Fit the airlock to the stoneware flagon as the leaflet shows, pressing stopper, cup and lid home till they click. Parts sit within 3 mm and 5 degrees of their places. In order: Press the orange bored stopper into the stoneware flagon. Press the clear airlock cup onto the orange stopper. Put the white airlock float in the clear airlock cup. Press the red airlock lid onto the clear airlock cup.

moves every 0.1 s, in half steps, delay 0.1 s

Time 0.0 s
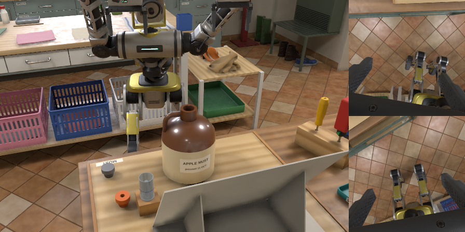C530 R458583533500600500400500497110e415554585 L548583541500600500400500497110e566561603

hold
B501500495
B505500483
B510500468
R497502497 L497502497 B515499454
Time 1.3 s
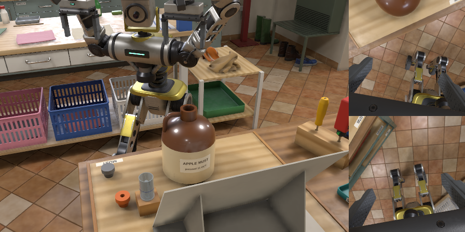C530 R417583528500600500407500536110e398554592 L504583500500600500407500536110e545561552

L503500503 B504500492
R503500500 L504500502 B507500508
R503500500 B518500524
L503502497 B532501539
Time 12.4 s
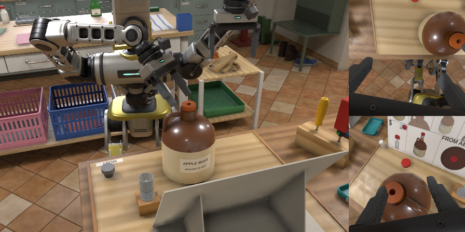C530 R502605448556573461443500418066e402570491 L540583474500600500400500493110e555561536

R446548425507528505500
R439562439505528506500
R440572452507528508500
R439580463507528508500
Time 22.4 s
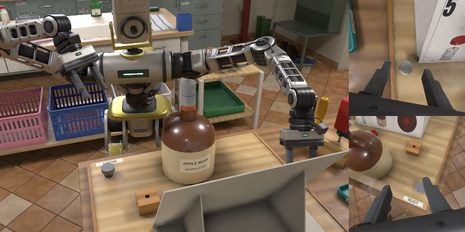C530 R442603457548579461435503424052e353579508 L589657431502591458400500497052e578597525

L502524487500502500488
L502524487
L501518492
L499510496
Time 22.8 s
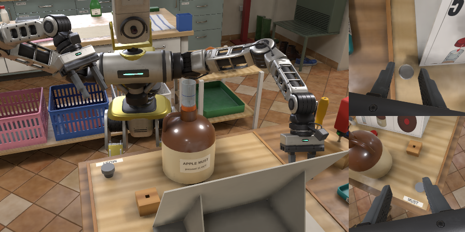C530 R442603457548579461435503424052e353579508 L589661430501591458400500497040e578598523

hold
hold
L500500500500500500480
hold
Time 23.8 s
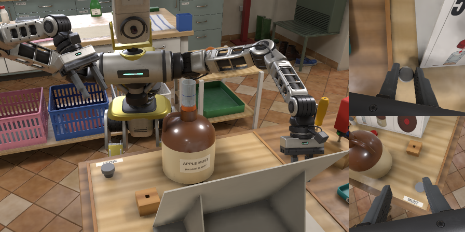C530 R442603457548579461435503424052e353579508 L589662429501591458400500497025e577599522

L483430526483502496500
L470424545478504496500
L458426558476506497500
L450432562478506496500
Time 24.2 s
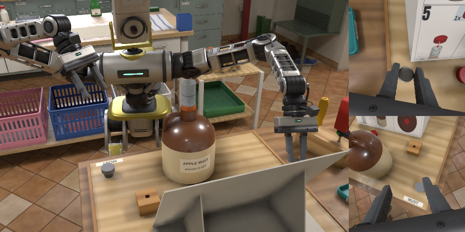C530 R442603457548578461435503424052e353579508 L585646436503583445400503499025e582597536

L445432561478504496500
L442432558480504496500
L440430550486504496500
L435426541489504496500
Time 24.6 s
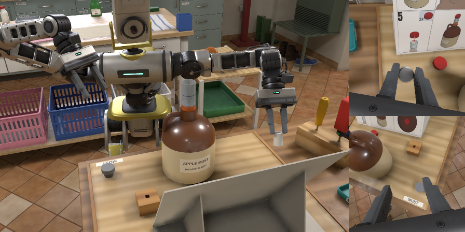C530 R442603457548579461435503424052e353579508 L572631449503573431400506502025e587613553

L431422531492504497500
L430422521
L427422510e483406493
L425422502503502500500e474398485
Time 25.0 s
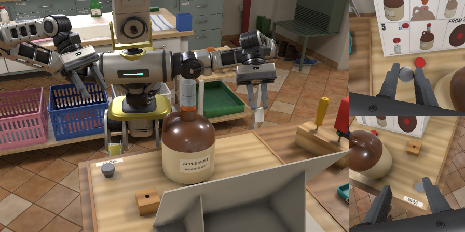C530 R442603457548579461435503424052e353579508 L557614456503569428400508503025e587608554

L424426495508504501500
L423428490513502502500
L420432490514500504500
L416436491517500504500
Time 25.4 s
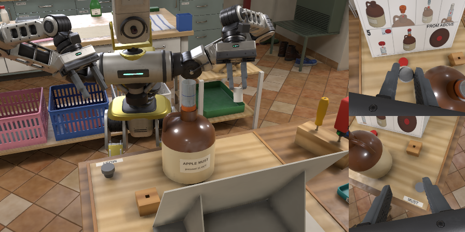C530 R442603457548579461435503424052e353579508 L540597455502574433400507505025e578584549

L413440494522500504500
L410446496524500506500
L408458501524500506500e435456440
L412470505522500504500e450480430
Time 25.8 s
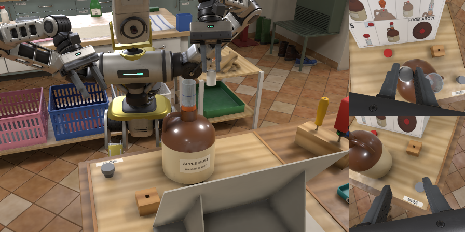C530 R442603457548579461435503424052e353579508 L520584454500584447400503506025e561565540

L436496508518500503500e471498443
L461516507513500502500e491508465
L485514505e500506484
L496506501501500502500
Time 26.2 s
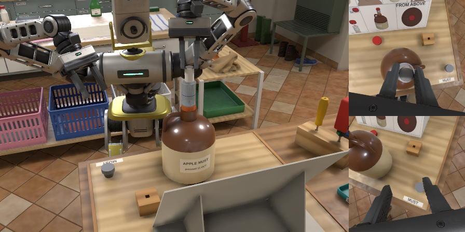C530 R442603457548579461435503424052e353579508 L508584456498590457400500506025e554563528

hold
hold
L503512500
L503526500
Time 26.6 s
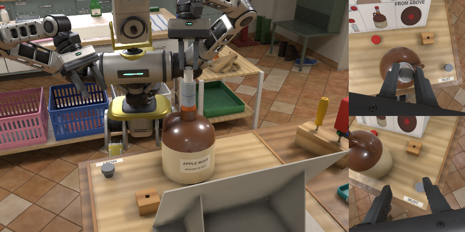C530 R442603457548578461435503424052e353579508 L508585456498590458400500506025e554563528

L503532500
L502530499
L502524499
L500516500503500500500
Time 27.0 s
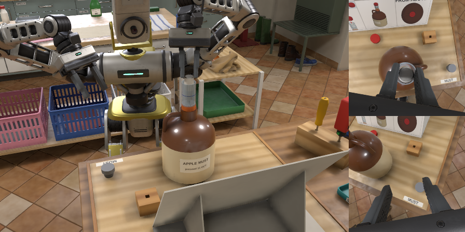C530 R442603457548579461435503424052e353579508 L508591456498590457400500505025e556565528

hold
L500502500500500500500
hold
hold
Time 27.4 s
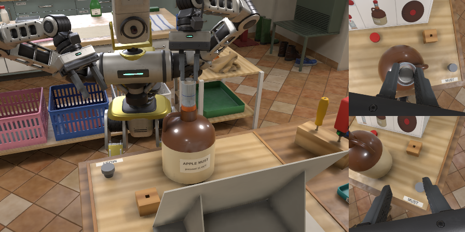C530 R442603457548578461435503424052e353579508 L508593456498591458400500505025e557565528

L500500500500500500513
hold
hold
hold
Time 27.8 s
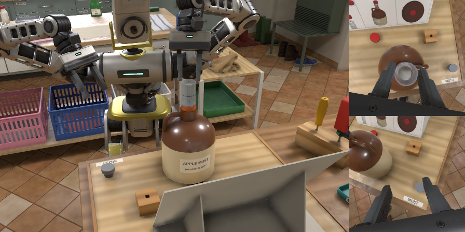C530 R442603457548578461435503424052e353579508 L508593456498591458400500505038e557565528

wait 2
L502482506500500500535
L509464511
L536460511502500499500
L562470507
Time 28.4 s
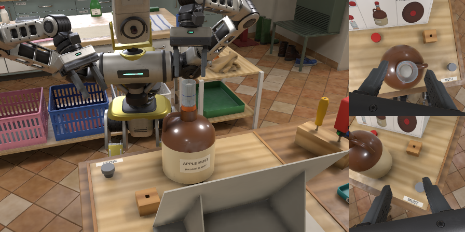C530 R442603457548578461435503424052e353579508 L509589457498591458400500505073e557565529

L578496498503502500500
L582522487506502500500
L575550477e539540496
L560572472504502499500
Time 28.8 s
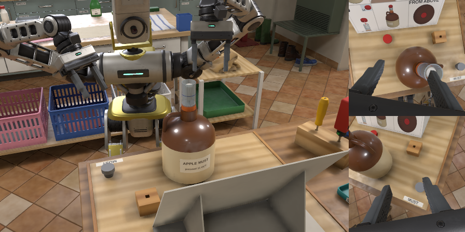C530 R442603458548578461435503424052e353579508 L525588456497592461400500506073e563569532

L548584469506502498500
L536588469507502499500
L531590468506502500500
L526592466504502499500
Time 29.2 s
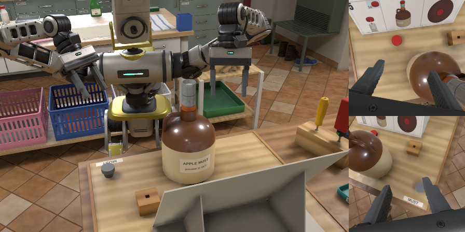C530 R442603457548578461435503424052e353579508 L536605449497594465400500508073e569577529

L521594466504500499500
L517594467507502499500
L515594468e505532469
L514594467504502499500e504534468
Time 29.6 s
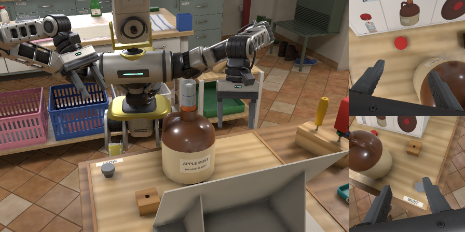C530 R442603457548578461435503424052e353579508 L541626442497595469400500509073e571584524

L512594465506502500500
L511594467
L509592468503500500500
L506586471
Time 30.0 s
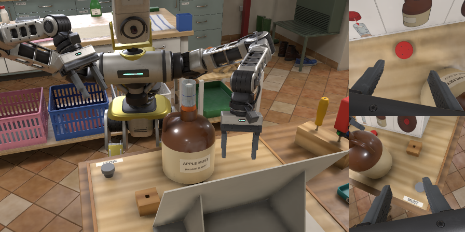C530 R442603457548578461435503424052e353579508 L543647434497596473401500511073e571590517

L504568478502500499500
L501548486
L499524493
hold
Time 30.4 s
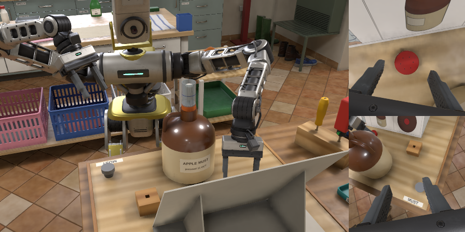C530 R442603457548579461435503424052e353579508 L544663429498597475401500511073e569595510

hold
hold
hold
L500516494500502500496
L501532492498502501488
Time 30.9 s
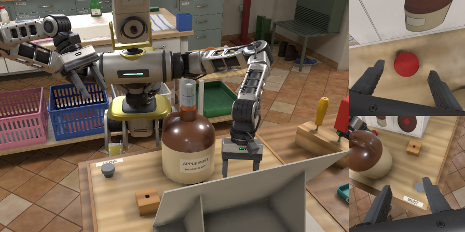C530 R442603457548578461435503424052e353579508 L544664429498597474401500511072e569596510

L501532492
L500524494
L499512496
hold
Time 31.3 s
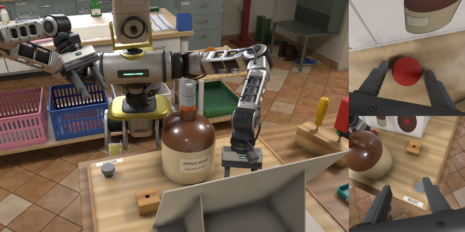C530 R442603457548578461435503424052e353579508 L544670427497596474401500512061e568598508

L500500500
L500500500500500500474
hold
hold
hold
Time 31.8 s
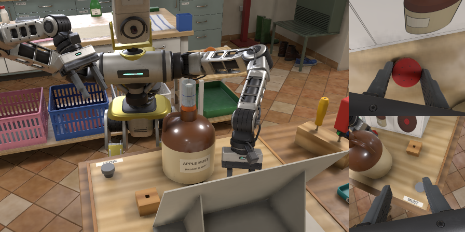C530 R442603457548578461435503424052e353579508 L544670427497596474401500512046e568598508

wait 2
L498476501
L498448504498500501500
L492422512494500502500
L487406522493500504500
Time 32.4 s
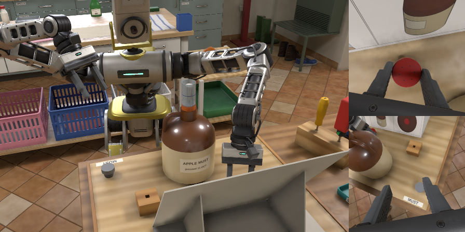C530 R442603457548579461435503424052e353579508 L544665427497596473401500511046e568596509

L487398527493500504500
L486398533493500504500
L487398537494500502500
L487400540494500502500
